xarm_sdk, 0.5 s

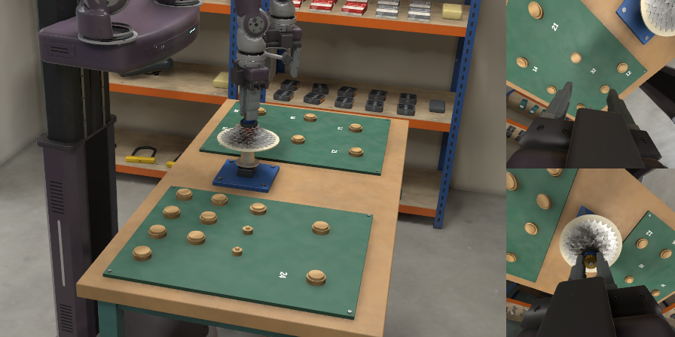R 341 -24 166, 0 0 -100, -72 69 0, 23. L 345 217 198, 1 0 -100, -83 -56 -1, 67. Base. Camera 863 -1600 793, -28 86 -42, 95 32 4
right.set_servo_cartesian([341.2, -24.0, 165.8, -179.9, -0.3, -134.0])
right.set_gripper_position(211)
left.set_servo_cartesian([344.5, 216.5, 197.6, -179.7, -0.3, -55.9])
left.set_gripper_position(606)
base.move(0.0, 0.0, 0.0)

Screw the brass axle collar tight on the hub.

right.set_servo_cartesian([341.0, -23.9, 166.0, -180.0, -0.4, -133.9])
right.set_gripper_position(347)
left.set_servo_cartesian([344.6, 216.8, 197.5, -179.6, -0.2, -55.9])
base.move(0.0, -0.2, 0.0)
